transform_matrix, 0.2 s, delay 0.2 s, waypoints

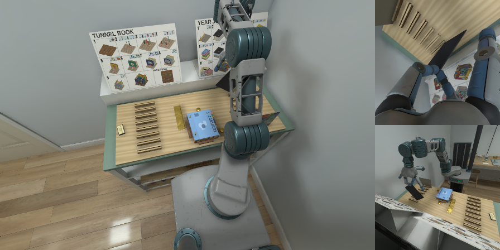R 623 -217 257, 2 -26 -97, 100 5 1, 0, tips 0 -8 156, 116 0 145, 0 7 157, -116 0 145. Base. Head -10 58. Camera 8 152 737, 52 -9 -85, -17 -98 0
matrix: -0.048 0.999 0.020 0.623 0.964 0.051 -0.260 -0.217 -0.260 0.007 -0.965 0.257; gripper: 0.000; thumb: 0.000 -0.008 0.156; index: 0.116 0.000 0.145; middle: 0.000 0.007 0.157; ring: -0.116 0.000 0.145
base: 0.000 0.000 0.000
head: -0.174 1.014

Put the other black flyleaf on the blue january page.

matrix: 0.148 0.986 0.078 0.592 0.903 -0.102 -0.418 -0.221 -0.404 0.132 -0.905 0.267; thumb: 0.000 0.018 0.138; index: 0.105 0.000 0.152; middle: 0.000 -0.031 0.124; ring: -0.105 0.000 0.153
